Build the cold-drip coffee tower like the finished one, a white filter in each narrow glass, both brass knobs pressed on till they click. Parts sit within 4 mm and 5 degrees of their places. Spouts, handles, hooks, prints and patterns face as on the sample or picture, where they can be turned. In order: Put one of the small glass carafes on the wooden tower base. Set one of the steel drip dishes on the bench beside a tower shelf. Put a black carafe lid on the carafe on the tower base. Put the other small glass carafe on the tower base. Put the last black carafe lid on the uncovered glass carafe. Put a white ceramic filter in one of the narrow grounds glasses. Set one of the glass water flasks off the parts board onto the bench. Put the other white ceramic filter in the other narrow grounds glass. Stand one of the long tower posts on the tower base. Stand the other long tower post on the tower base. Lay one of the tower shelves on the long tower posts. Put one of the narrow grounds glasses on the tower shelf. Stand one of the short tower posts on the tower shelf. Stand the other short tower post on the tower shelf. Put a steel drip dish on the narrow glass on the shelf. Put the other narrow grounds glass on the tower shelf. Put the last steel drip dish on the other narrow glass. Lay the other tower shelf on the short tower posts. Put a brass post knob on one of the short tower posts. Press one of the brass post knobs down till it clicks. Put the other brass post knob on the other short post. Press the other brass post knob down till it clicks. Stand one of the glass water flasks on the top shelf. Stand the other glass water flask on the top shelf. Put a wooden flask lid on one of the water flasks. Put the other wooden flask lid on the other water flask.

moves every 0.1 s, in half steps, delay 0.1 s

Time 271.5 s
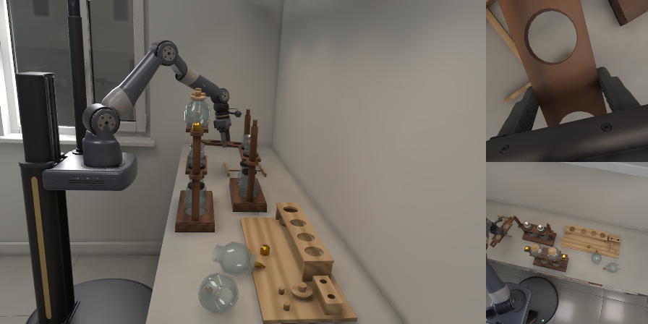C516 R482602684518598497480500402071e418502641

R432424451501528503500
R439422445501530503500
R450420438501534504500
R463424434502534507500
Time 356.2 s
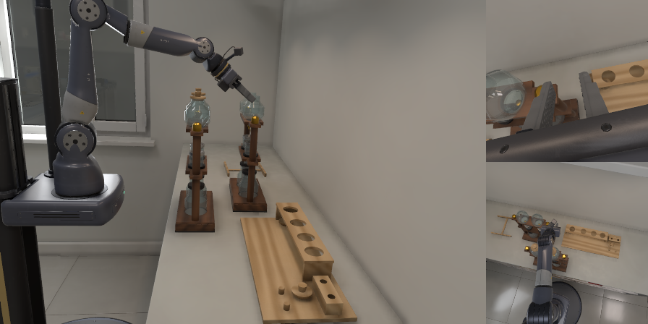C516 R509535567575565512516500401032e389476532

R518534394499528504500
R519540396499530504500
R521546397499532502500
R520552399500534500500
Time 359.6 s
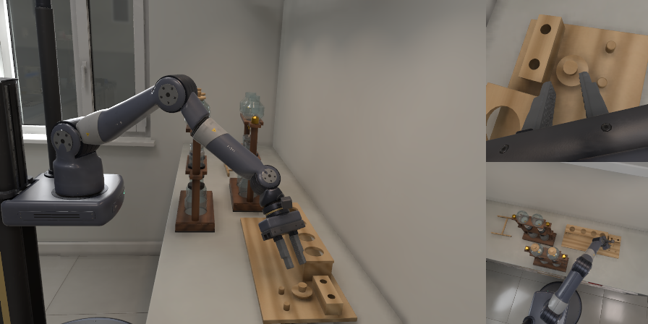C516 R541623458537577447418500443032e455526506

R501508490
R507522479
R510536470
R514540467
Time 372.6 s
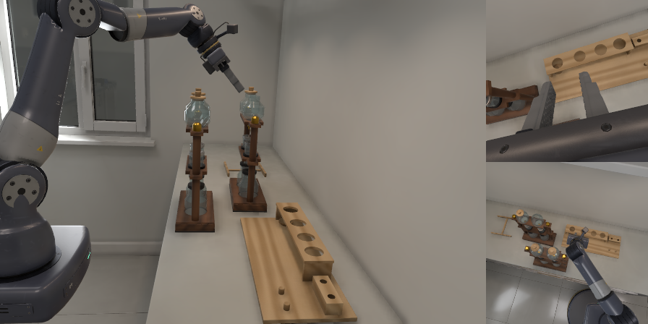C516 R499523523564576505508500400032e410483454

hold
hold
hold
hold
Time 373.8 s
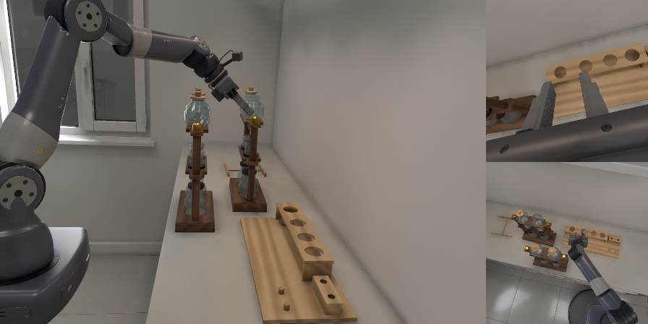C516 R508542526572568511515500401032e414485454

R533600514504484482500
R530600510503482484500
R527602507503480484500
R521592507505480487500
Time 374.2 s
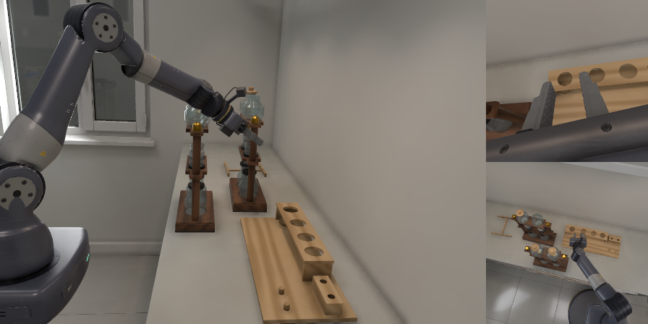C516 R516564529578558522527500404032e420489459

R515578505506482489500
R511574504506484489500
R513578505504486489500
R514576507504488489500
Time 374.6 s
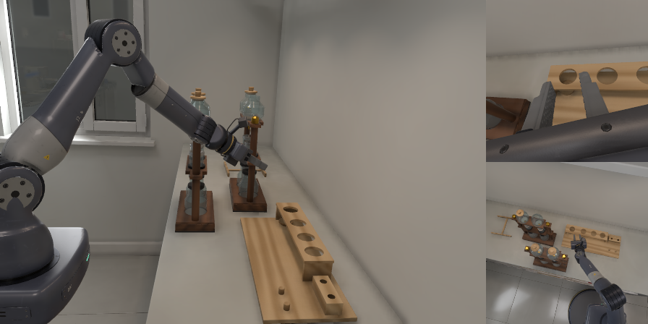C516 R520583530579550534540500408032e428496464

R514580513506490487500
R514590520509492486500
R515596524510494484500
R514600528510498484500
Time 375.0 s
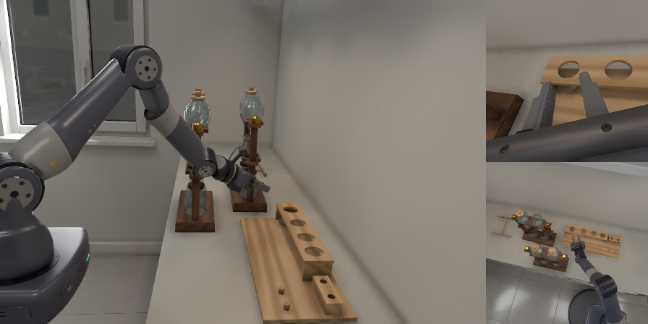C516 R523602534581541542546500411032e438509472

R511596529508504484500
R510588531507508486500
R507568528506508487500
R504546518505506491500
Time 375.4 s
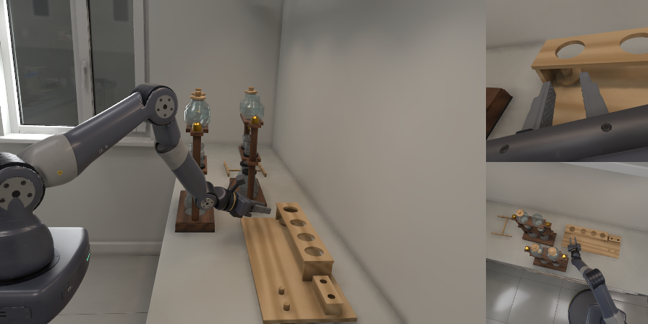C516 R526622541586529541543500410032e445531483

R499524508502504494500
hold
R499500497
hold
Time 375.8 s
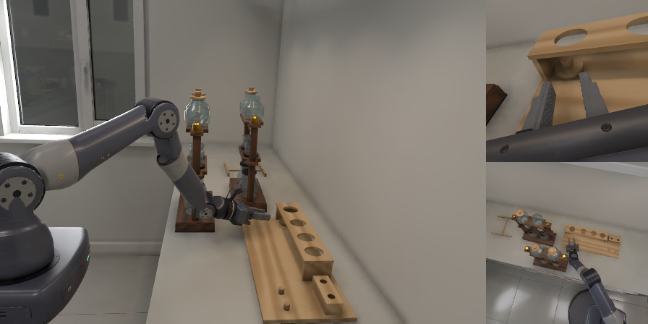C516 R527627544588526539541500409032e446541487

hold
R511496504499500502500
R524496510499500504500
R535502514
R543506517
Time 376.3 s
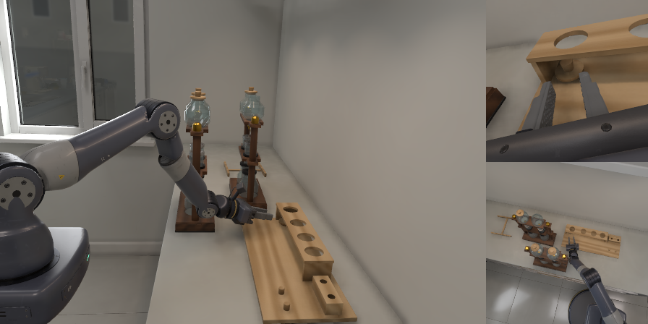C516 R529627545588527539541500409032e446541487

R545510518
R542512519
R538512518
R537510515
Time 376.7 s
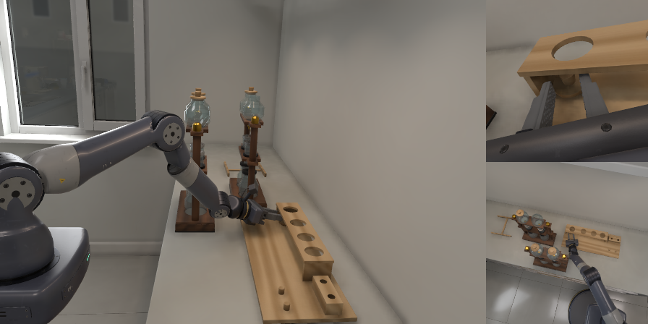C516 R539630549588528539541500409032e450549486

R530506512
R518504508
R509500503500498500500
hold
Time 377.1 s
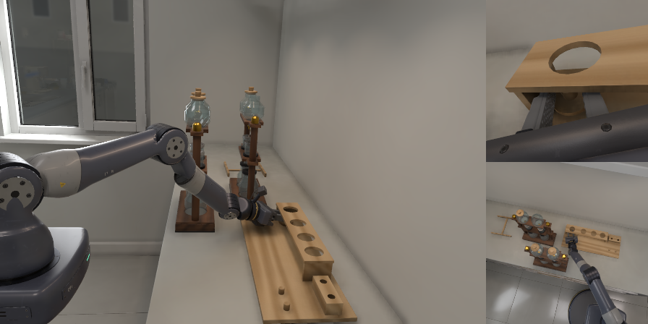C516 R546632552588528539541500409032e452557486

hold
R497498497502500501483
R499498497
hold
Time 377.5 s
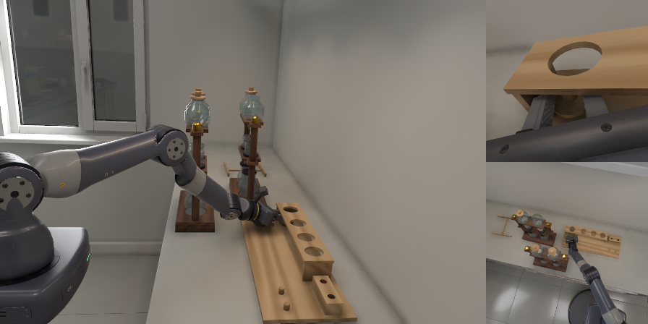C516 R546632552587528540541500409032e452557486

hold
hold
hold
hold
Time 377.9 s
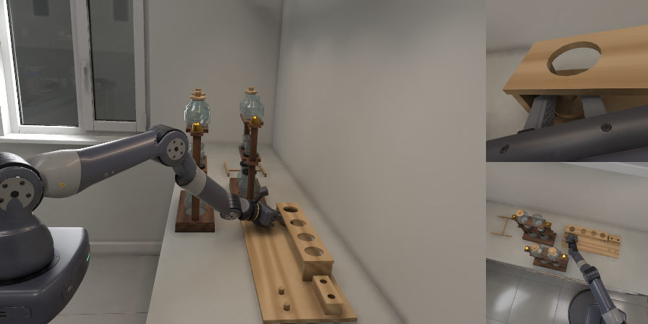C516 R546632552587528540541501409025e452557485

hold
hold
R498496499500500500492
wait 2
R499498497
hold
R491494495
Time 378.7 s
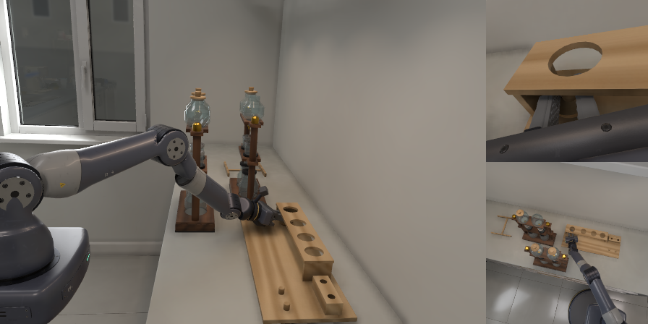C516 R546632552587528540541501409020e452557486

R482492490
R467492484
R455496478
R447496475
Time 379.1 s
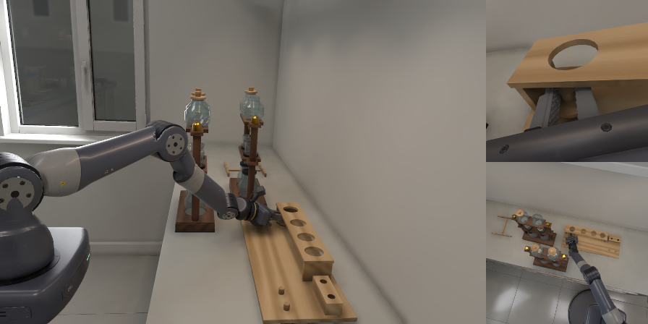C516 R543631551587528540541501409020e451553486

R445496475
R449486476
R455472478
R462446481
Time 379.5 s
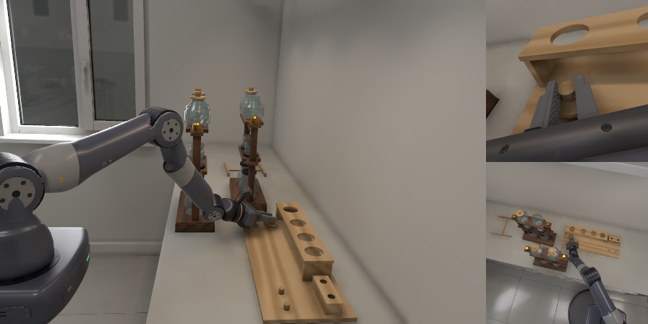C516 R533631546587528540542501409020e448545487

R472422482
R489400483501498498500
R506392487501496498500
R517390489501494498500
